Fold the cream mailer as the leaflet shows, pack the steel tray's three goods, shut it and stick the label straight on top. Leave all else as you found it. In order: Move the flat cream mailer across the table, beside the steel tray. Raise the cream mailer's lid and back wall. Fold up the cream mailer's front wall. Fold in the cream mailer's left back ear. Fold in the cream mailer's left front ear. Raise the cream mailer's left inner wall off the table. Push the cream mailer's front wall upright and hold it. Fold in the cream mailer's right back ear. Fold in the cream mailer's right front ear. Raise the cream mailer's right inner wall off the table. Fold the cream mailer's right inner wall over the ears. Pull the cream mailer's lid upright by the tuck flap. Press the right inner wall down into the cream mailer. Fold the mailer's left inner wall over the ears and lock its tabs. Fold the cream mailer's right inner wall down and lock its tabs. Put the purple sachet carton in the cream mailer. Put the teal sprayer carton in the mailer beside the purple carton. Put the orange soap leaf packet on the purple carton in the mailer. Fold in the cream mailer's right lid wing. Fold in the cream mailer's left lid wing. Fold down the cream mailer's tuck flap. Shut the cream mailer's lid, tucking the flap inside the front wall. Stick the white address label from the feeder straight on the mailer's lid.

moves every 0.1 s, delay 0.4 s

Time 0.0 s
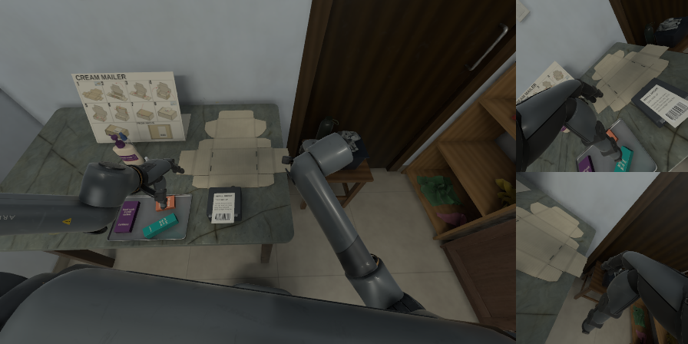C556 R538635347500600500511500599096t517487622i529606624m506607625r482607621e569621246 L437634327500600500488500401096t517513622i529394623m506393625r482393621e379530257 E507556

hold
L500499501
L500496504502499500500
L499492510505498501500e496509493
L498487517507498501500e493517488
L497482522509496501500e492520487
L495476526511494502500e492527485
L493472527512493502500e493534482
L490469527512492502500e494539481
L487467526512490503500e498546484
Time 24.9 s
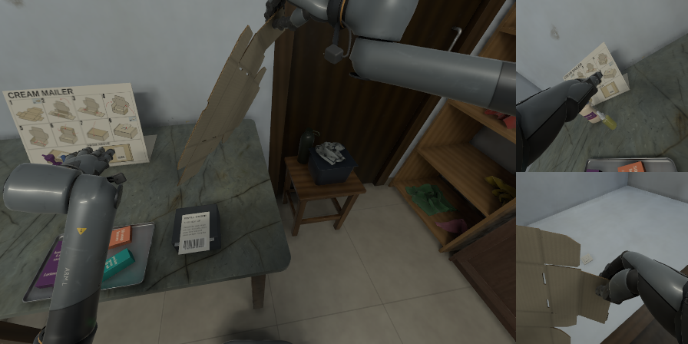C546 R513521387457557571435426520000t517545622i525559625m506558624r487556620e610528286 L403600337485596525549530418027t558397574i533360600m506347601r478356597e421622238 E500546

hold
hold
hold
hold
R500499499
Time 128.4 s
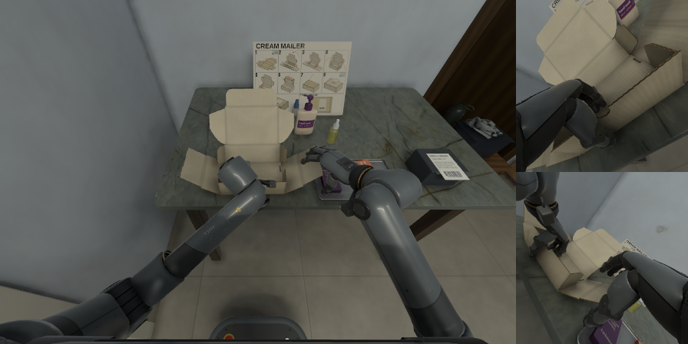C550 R544617349476590537453456576086t517496623i528595625m506600624r483600621e589618233 L488641356493600504503504400052t517492624i526422624m506424624r485429621e436619264 E500550

R522498514503481502500t500504500i500496500m500495500r500495500e508489530
R519505512500480499500t500504500m500495500r500496500e506489535
R516510511498479496500r500498500
R514515510497478495500i500498500m500499500
R511518509497479495500t500509499i500494499m500497499
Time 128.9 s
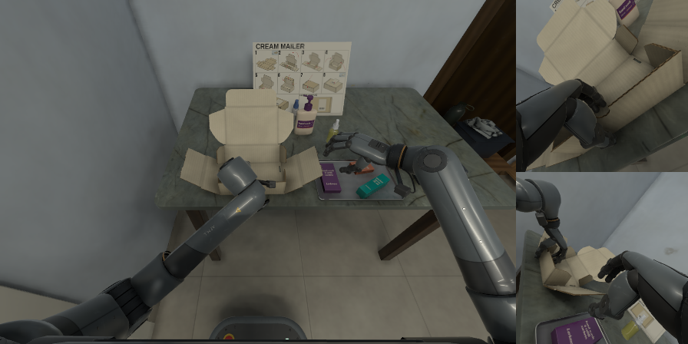C550 R559611358456584533433445551052t517512623i527580625m506581624r484581621e606607245 L488641357493600504503505400053t517492624i526422624m506424624r485429621e436619264 E500550

R506519509498481495500t500502500i500499500m500499500
R501520508498482496500t500499500i500502500
R494520507498487499500m500501501
R488520505500493502500
R483518503500496504500
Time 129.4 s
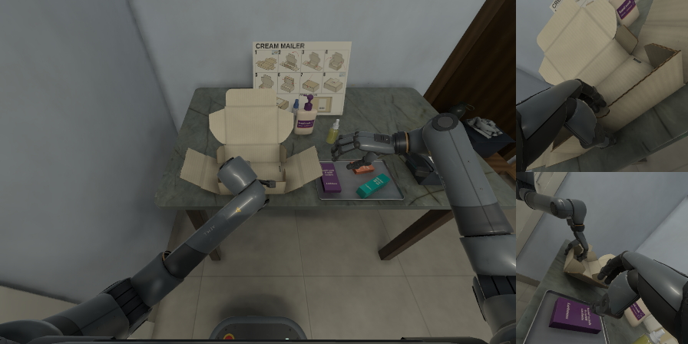C550 R567617363453587513415451521040t517519623i526575624m506577624r485578621e607599265 L488641357493600504503505400053t517492624i526422624m506424624r485429621e436619264 E500550

R480513503500497505500
R477505502501499507500
R474499500501500509500 L500506499
R469499499500500509500
R468500500500499509500m500502500
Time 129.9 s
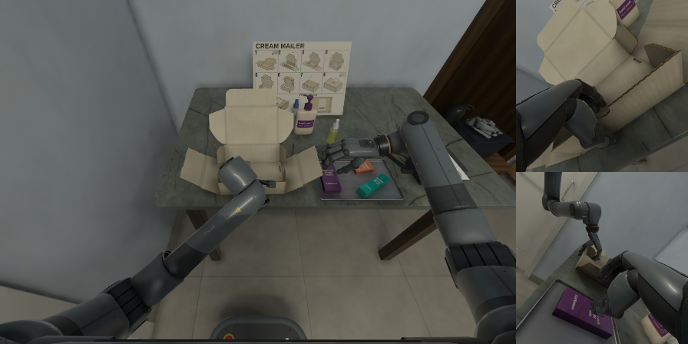C550 R560628365448585503415448505044t517516623i526577624m506577625r485578621e599598278 L488641357493600504503505400053t516492624i526422624m506424624r485429621e436619264 E500550

R469499500500499509500
R471496499500500508500
R474493499
R477491500500500499500
R478491500499500496500
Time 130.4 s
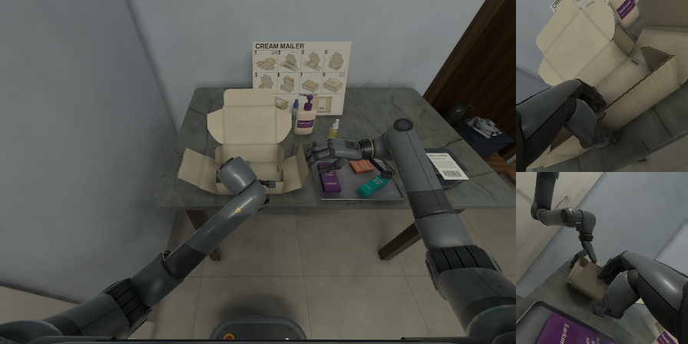C550 R546625365434575504425434504046t517516623i526578625m506578624r485578621e594602278 L488641357493600505503505400053t516492624i526422624m506424624r485429621e436619264 E500550

R479492500499501496500
R481496500500500496500
R482499500500500496500
R483501500500500496500
R484504500500500495500e500498501
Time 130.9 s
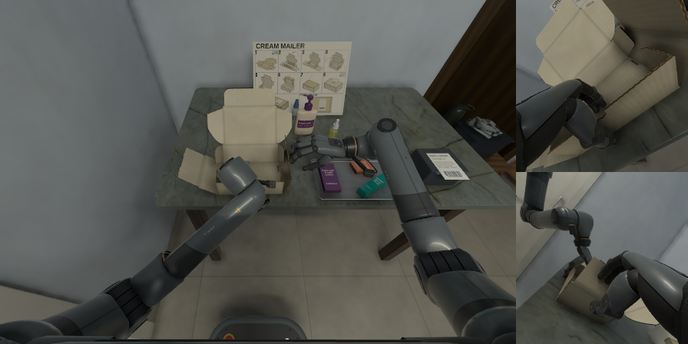C550 R532620364433575504426433505045t517516623i526577624m506578624r485578621e590605277 L488641357493600505503505400053t516492624i526422624m506424624r485429621e436619264 E500550

R487509500500500495500
R491513500499500494500
R495515501499500494500
R498516501500500494500
R501513501500500495500i500497500
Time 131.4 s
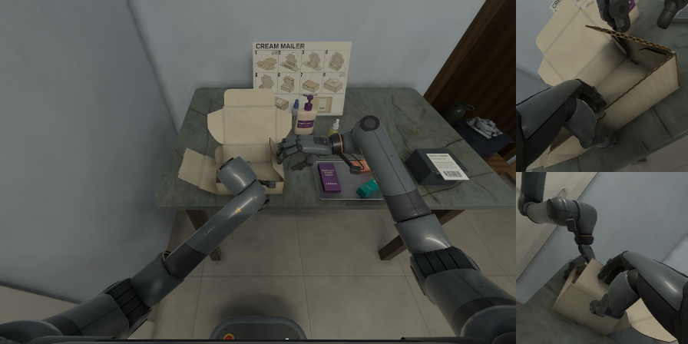C550 R524621363440580503421439504045t517516623i526577624m506578624r485578621e589606278 L488641357493600505503505400053t516492624i526422624m506424624r485429621e436619264 E500550

R504510501i500497500m500497500
R506508501i500496500
R508508501m500494500
R507508501i499494500m500492500 Li500502500m500501500r500501500
R506507501i499493500m500491500
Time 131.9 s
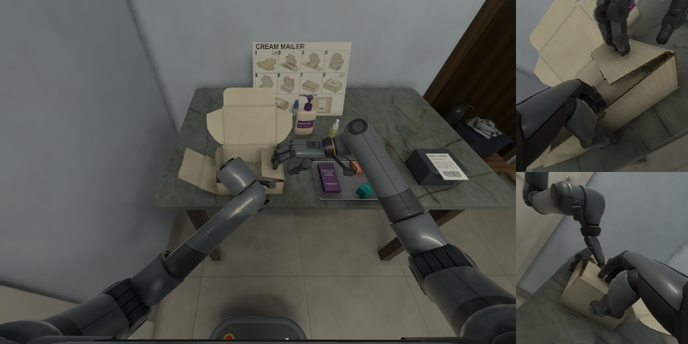C550 R522627364446584503416446504049t517516623i527580625m506582624r485578621e588605279 L488641357493600505503505400053t516492624i526422624m506424624r485429621e436619264 E500550

Rm500489499
Ri499492500m500488499
Rm500488498
Ri499493499m500488498
Rm500488498
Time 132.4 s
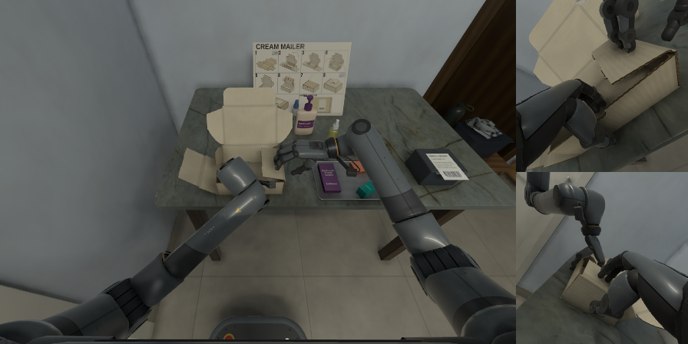C550 R524627364446584503416446504049t517516623i527580625m506583625r485578621e589605279 L488641357494600505503505400052t516492624i526422624m506425624r485429621e436619264 E500550

Rm500489498
Rm500489498
R502508501
hold
L500504500m500499500
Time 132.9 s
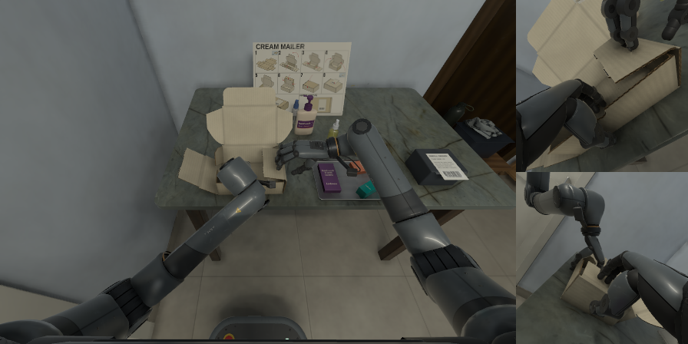C550 R524627364446584503416446504045t517516623i526576625m506578625r485578621e589605279 L488641357493600505503505400052t516492624i526422624m506425624r485430621e436619264 E500550

L500497499i500498501m500496501r499494500
Ri500498499m500491498 L500488498t500502500i501493501m500490501r499487500
Ri500498500 L500473498i501490500m500489500r499484500
Rm500491499 L501464498t501502500r499488500
Ri500499500 L501460498t501502500
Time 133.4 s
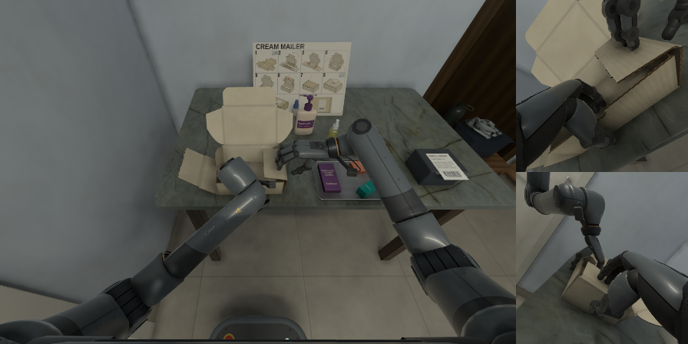C550 R525627364446584503416446504044t517516623i526576625m506577624r485578621e589605279 L488641356493600504503504400053t516492624i526422624m506424624r485429621e436619264 E500550

L500466499m500498500e499492518
Ri500499500m500491499 L500481500m500499500e495493514
hold
Ri500499500 Lt500499500
Ri500501500
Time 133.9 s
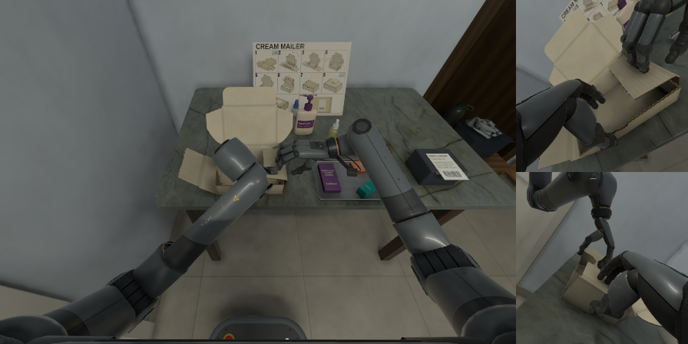C550 R525627364446584503416446504044t517516623i526576624m506577624r485578621e589605279 L488623354493600503503503400066t517495624i527412624m506412625r484412621e437617270 E500550

Rm500491499
hold
L501500501
Ri500501500
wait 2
L508485515502502499500t500496500i500505500m500504500r500504500
Rm500491498 L516470529505504498500t500490500i499506500m500510500r501509500e504482532
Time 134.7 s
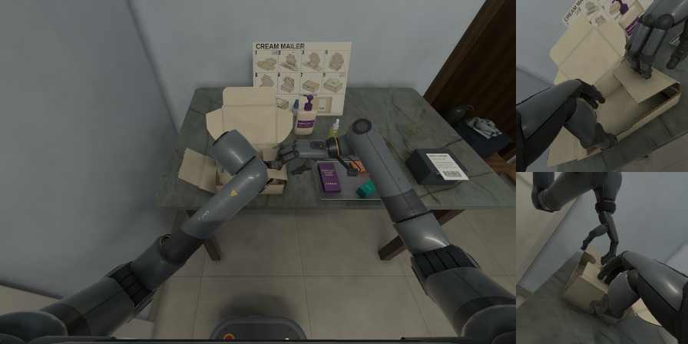C550 R525627364446584503416446504045t517516623i526577625m506578625r485578621e589605278 L488621354493600503503503400066t517495624i527412624m506412625r484412621e437616271 E500550

L519464535506504498500t500495500i499506500m500505500r501506500e502475538
L518464535506504498500t500496500i499505500m500505500r500505500e507476534
L519464534506505497500t500497500i500505500m500503500r500504500e510477530
L519465534506505497500e506473529
Rm500491499 L519465535506505498500e504470529
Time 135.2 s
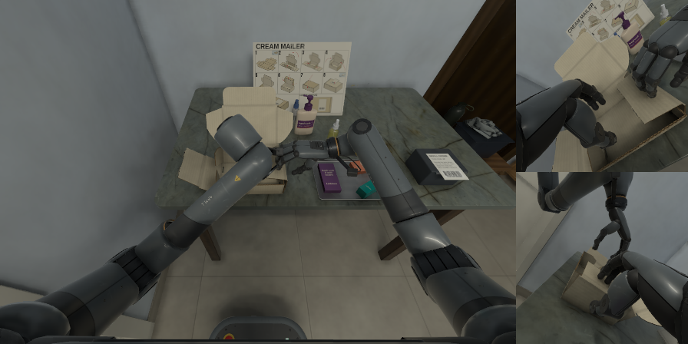C550 R525627364446584503416446504045t517516623i526577625m506578624r485578621e589605278 L493612362495600508499508400055t517489624i527417624m506418625r484418621e438613278 E500550

L518465536506505498500t500490499i500506500m500504499e508471525
L516468536506504497500t500499500i500501500m500501500e511474521
L514473538506504497500i500499500
L509483542e507470518
Rm500491499 L503491547e505465518
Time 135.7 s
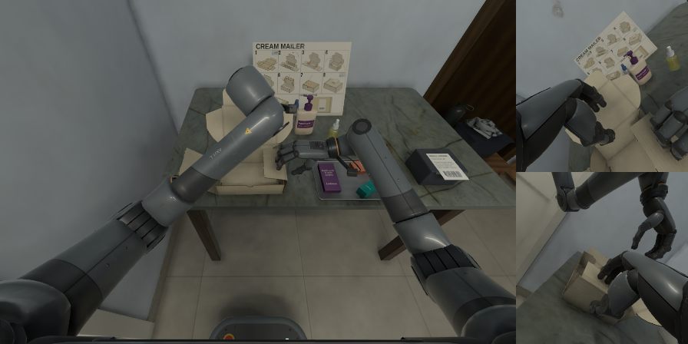C550 R525627364446584503416446504045t517516623i526577625m506578624r485578621e589605278 L504590383500598520490520402044t517483623i526423625m506423625r485422621e443594298 E500550

Rm500491500 L499498548e509469514
L498504543e513475510
L499512535e508480507
L499518526e505487504
L497522516e501498500
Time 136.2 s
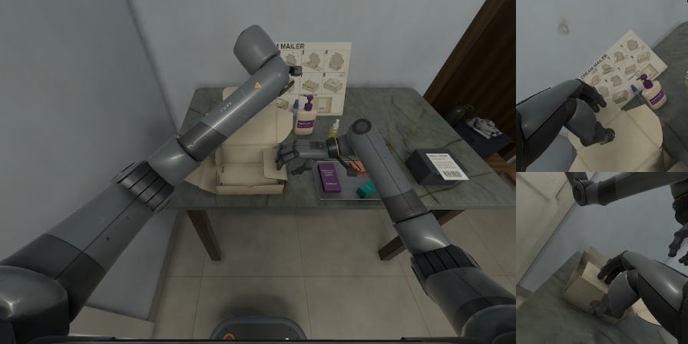C550 R525627364446584503416446504045t517516623i526577625m506578624r485578621e589605278 L508581403503597524487524404045t517484624i526423625m506423625r485422621e447580307 E500550

L499523505501500500500
Rm500490498 L499521495501500500500
L500515488
Rm500489498 L500509480i500504500
L501505472i499508500m500509499
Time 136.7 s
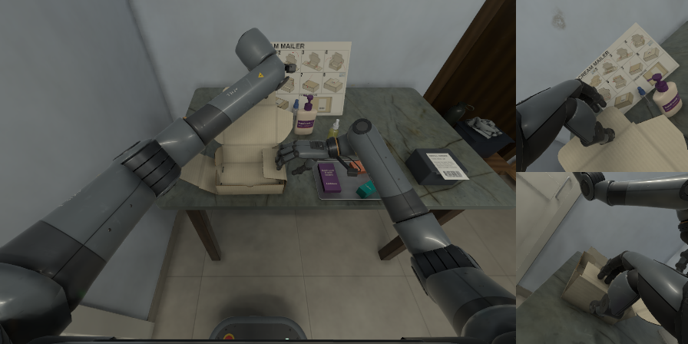C550 R525627364446584503416446504046t517516623i526577625m506579625r485578621e589605278 L507588417503597525487525404045t517484624i526422625m506423625r485422621e452570311 E500550

L502503467i499510500m500512499
Rm500491499 L503505465i499513499m500514498r500505499
L503507463i499515499m500517498
Rm500492499 L502507462i499516499m500518497
L501504465i499510499m500514497r500500501
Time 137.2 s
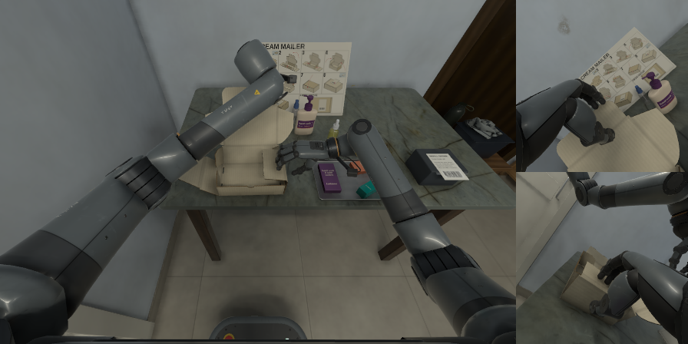C550 R525627364446584503416446504045t517516623i526577625m506577624r485578621e589605279 L508586408504595530488530405054t517484624i527414625m506413625r484419621e446578308 E500550

L500501465e491510493
Rm500492499 L500502466i500499500r500499500e491509493
L500502468i500496501m500504499
Rm500493499 L500504473i501494502m500502500
L500506478i501492502m500501500
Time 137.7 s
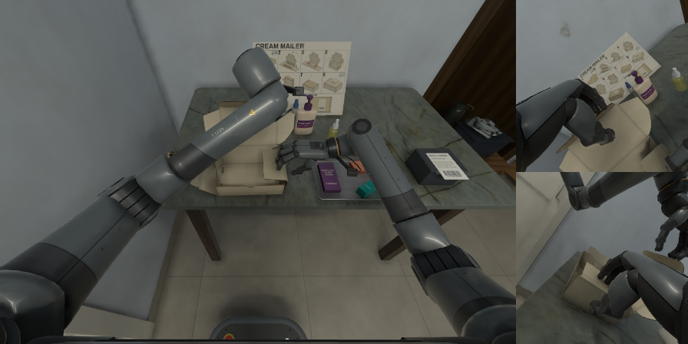C550 R525627363446584503416446504045t517516623i526577625m506577624r485578621e589605278 L509584385504596527487528405038t517484624i525432623m506428623r485423621e438588302 E500550

L500507479i501491501m500501500
Rm500494499 L500507480i501490501m500501500
Rm500494500 L500506489i501490501
L499504497i501491501m500502500
Rm500495500 Li501491500
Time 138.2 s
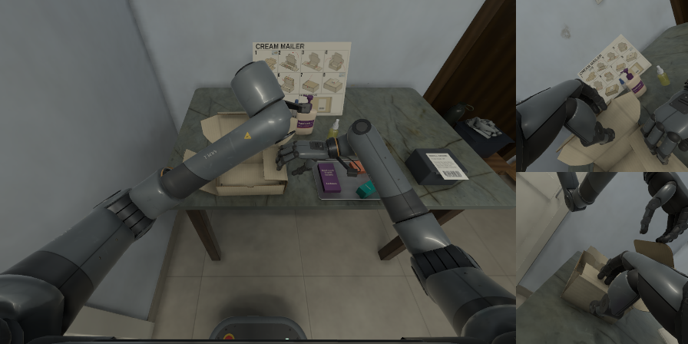C550 R525627364446584503416446504045t517516623i526577625m506576624r485578621e589605278 L510585370504596527487527405041t517484624i526429624m506425624r485422621e436593298 E500550

L499503504
L499498514i501492500
Rm500495500 L500492523i500501500
L500487526i500504500
L499483524i500505500m500499500
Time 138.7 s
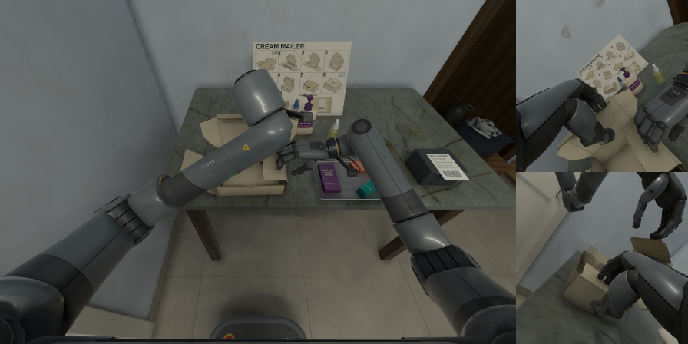C550 R525628364446584503416446504045t517516623i526577625m506577624r485578621e589605278 L509585367503596526487526404046t517484624i527419625m506424624r485422621e436594298 E500550

L498477517m500497500
L495475509
Rm500495499 L485485493500499500500e490496501
L475496478500498500500
L469502470500497500500
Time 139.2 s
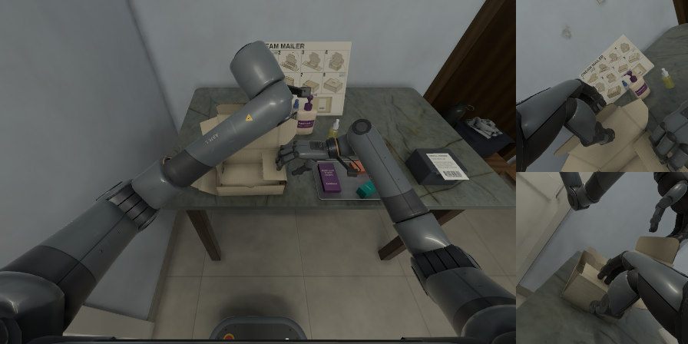C550 R525628363446584503416446504045t517516623i526577625m506577625r485578621e589605278 L509578378503597525487525404045t517484624i526422625m506425624r485422621e439588302 E500550

L470504470
L482503481
hold
hold
Rm500495500
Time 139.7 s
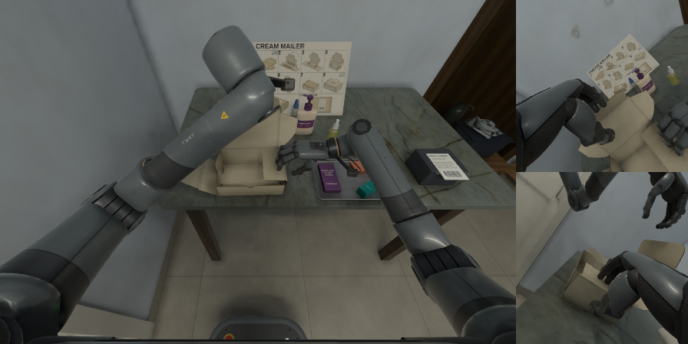C550 R525628363446584503416446504045t517516623i526577625m506578624r485578621e589605278 L498573369503597526490526404045t517484624i526422625m506423624r485422621e433589301 E500550

L500504500
L500514493501500500500
L501525485
L502530482502501499500
Rm500494500 L502531482
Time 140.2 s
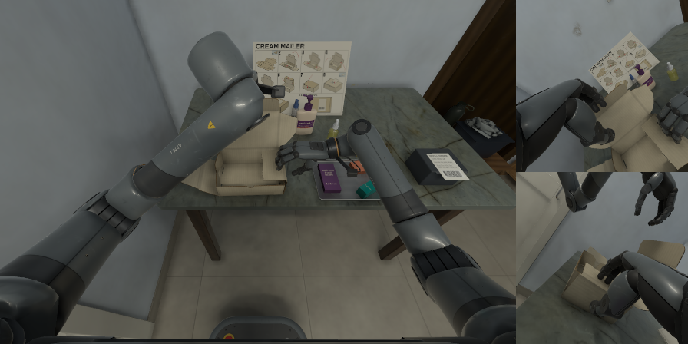C550 R525628363446584503416446504045t517516623i526577625m506578624r485578621e589605278 L495573365502597526490526404045t517484624i526422625m506423624r485422621e429591298 E500550

L502531482502501500500
L502531482
L501531482501501500500e486512479
L502530483502501499500e486511478
L502530483e488511478
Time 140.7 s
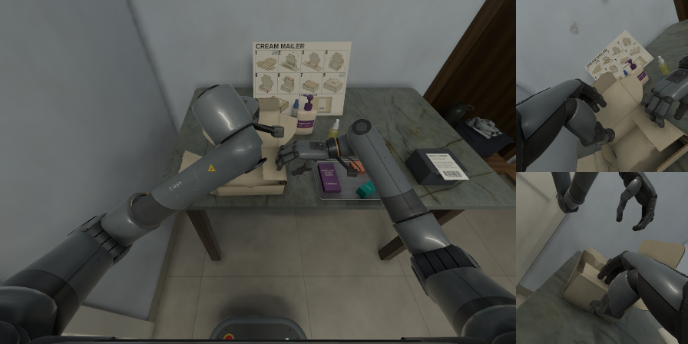C550 R525628363446584503416446504045t517516623i526577625m506578625r485578621e589605278 L496589356503596529489530405045t517484624i526422625m506423624r485422621e424602287 E500550

L503529482502501500500
Rm500494499 L506527482503501500500
L509525482505500499500
L513523482507500499500
L517520481509500499500
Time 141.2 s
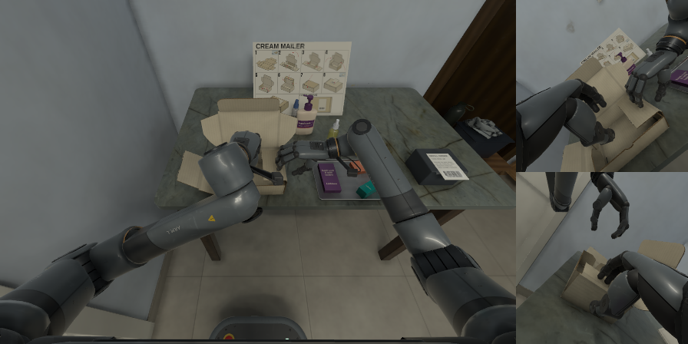C550 R525628363446584503416446504045t517516623i526577625m506578625r485578621e589605278 L497603347504594532488533406045t517484624i526422625m506423624r485422621e418607277 E500550

L519519480510500498500
L519518481509501498500
L517519484509501499500
L514519488508500499500e503504493
L509522494504500499500e501502496
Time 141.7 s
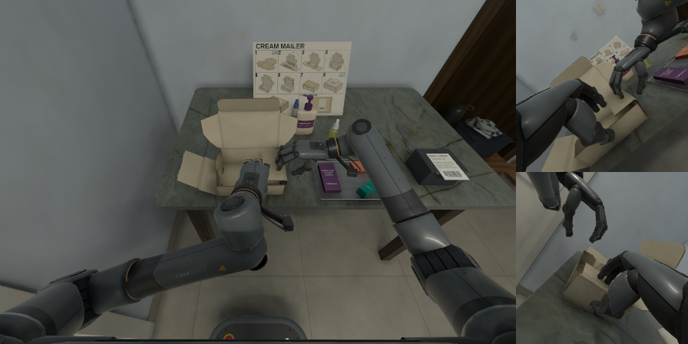C550 R525628363446584503416446504045t517516623i526577625m506578624r485578621e589605278 L505616335506588547489547413045t517484624i526422625m506423624r485422621e417613265 E500550

L505524500e499501497
L502525504e498500498
L500524506500500500500
L499518510
L499511514
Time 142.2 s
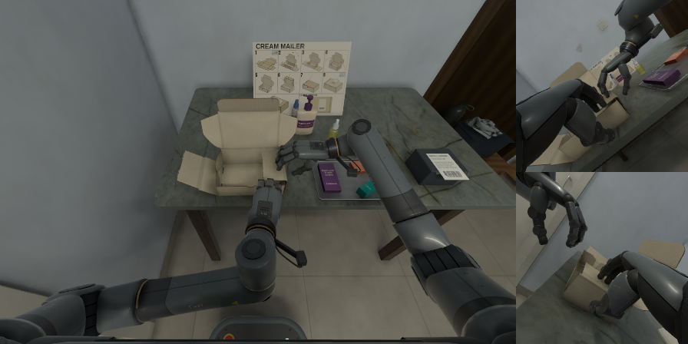C550 R525628363446584503416446504045t517516623i526577625m506578624r485578621e589605278 L511626330507582557489557419045t517484624i526422625m506423624r485422621e419615261 E500550

L500506516
L500502515
L499500514
L499499512
L500499507
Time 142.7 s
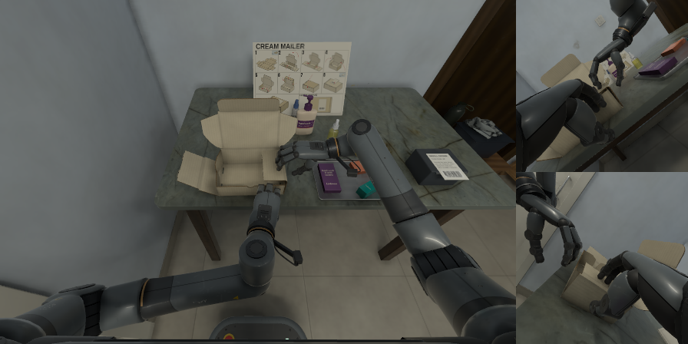C550 R525628363446584503416446504045t517516623i526577625m506578624r485578621e589605278 L511636335507582557489557419045t517484624i526422625m506423624r485422621e419615261 E500550

Lm500498501
Lm500497501
L500500500m500496501
L500498494
L500495487m500496501e497500497
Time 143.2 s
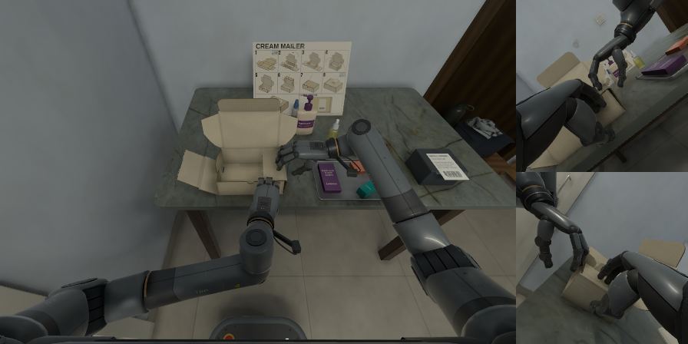C550 R525628364447584503416446504045t517516623i526577625m506577624r485578621e589605278 L511635340507582557489557419044t517484624i526422625m506425624r485422621e420615264 E500550

L501489486497500500500e498500499
Rm500495500 L500481490495500501500m500499500
L501471495492500501500m500501499
L501463499489500501500m500502499
L500460501488500502500e517499517
L500462500489500502500e519498520
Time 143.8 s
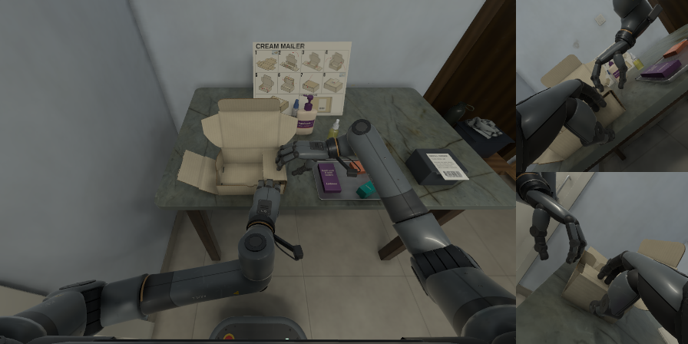C550 R525628364447584503416446504045t517516623i526577625m506577624r485578621e589605278 L511630334507584554489554417047t517484624i526422625m506420625r485422621e419615263 E500550

L501477500493500502500
L501493500497500501500
hold
hold
L487503518494500501500
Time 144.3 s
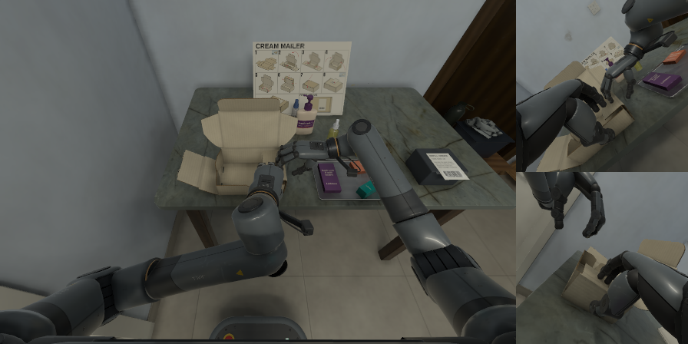C550 R525628364446584503416446504045t517516623i526577625m506578625r485578621e589605278 L511612333506592538488538408046t517484624i526422625m506422624r485422621e425614269 E500550

L474505536488500502500
L468505543486500502500
L468505542486500502500e492488515
L469505542486500502500e494485519
L471507541487500502500
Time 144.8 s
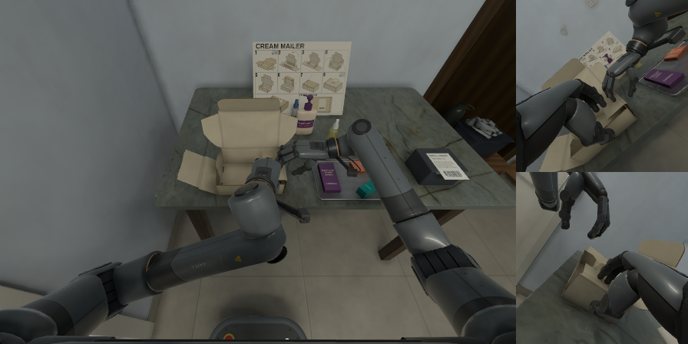C550 R525628364447584503416446504045t517516623i526577625m506578625r485578621e589605278 L507612338504595531487531406046t517485624i526422625m506422624r485422621e426614271 E500550

L476513533489500502500
L482521524492500501500
L491531513
L498539504
Rm500494499 L500542500
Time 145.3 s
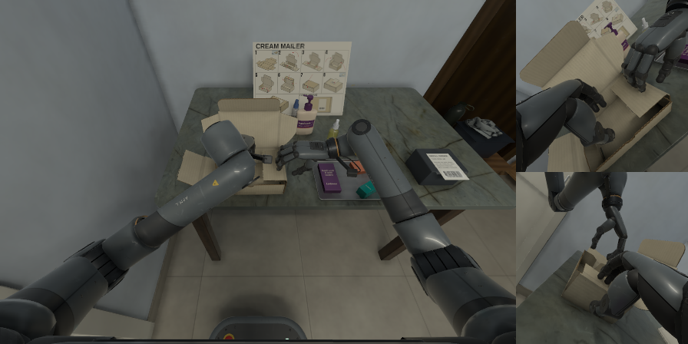C550 R525628364447584503416446504045t517516623i526577625m506578625r485578621e589605278 L491616359501600505486505401046t517484624i526422625m506422624r485422621e423608279 E500550

L500541499
L500531500500500500500
Rm500495499 L501520500
L501508500
L500506499
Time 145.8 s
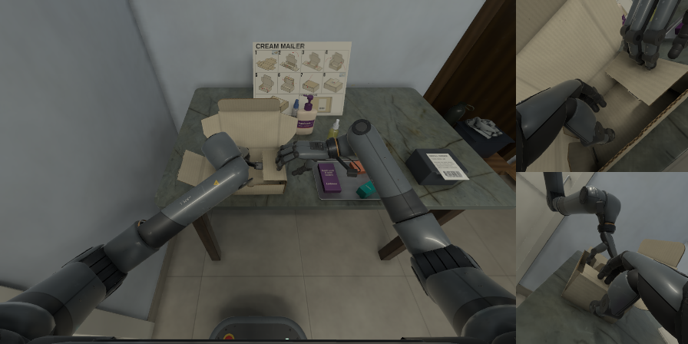C550 R525628364447584503416446504045t517516623i526577625m506577625r485578621e589605278 L487637363500600500486500401046t517485624i526422625m506422624r485422621e423610275 E500550

hold
hold
R496506501499498495500 Lt499499500
R491508502499497491500
R490511503499497488500
R493513503499497487500
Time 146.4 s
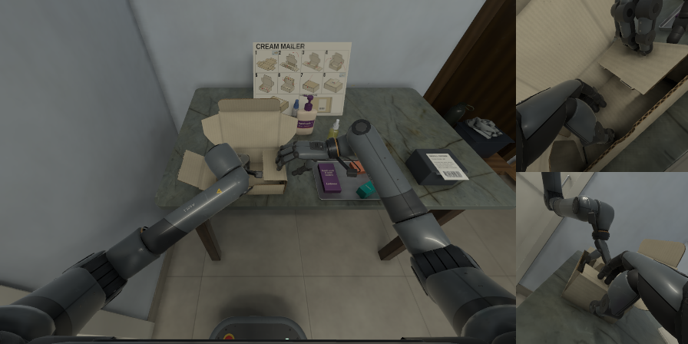C550 R525628364447585503416447504045t517516623i526577625m506577624r485578621e589605278 L487641364500600500486500401045t517484624i526423625m506423624r485422621e423611274 E500550

R495514503499498485500m500496501
R497511504499499483500m500497501
R498509503499499482500
R499509503499499482500
R500510502499500484500
